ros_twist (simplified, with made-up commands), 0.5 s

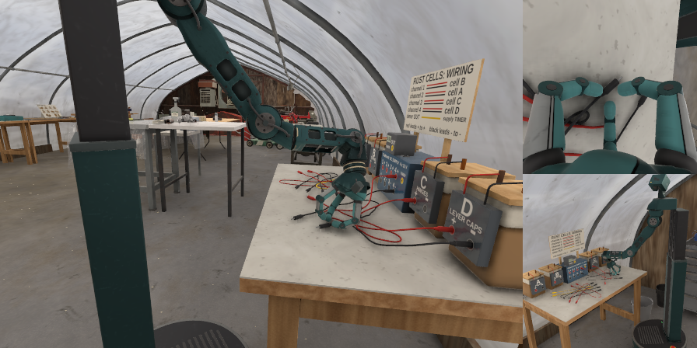R 387 -228 16, -51 14 -85, -18 95 26, 25, tips 0 -20 137, 18 11 137, -18 11 137. Base. Camera -135 -694 327, 52 81 -25, 84 -54 2

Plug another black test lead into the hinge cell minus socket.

twist: {linear: {x: -0.002, y: 0.001, z: -0.023}, angular: {x: 0.00, y: 0.00, z: 0.00}}
gripper: {position: 0.019}
thumb: {thumb_x: 0.000, thumb_y: 0.010, thumb_z: 0.000}
index: {index_x: -0.010, index_y: -0.006, index_z: -0.002}
middle: {middle_x: 0.010, middle_y: -0.005, middle_z: -0.001}
cmd_vel: {linear: {x: 0.000, y: 0.000}, angular: {z: 0.000}}
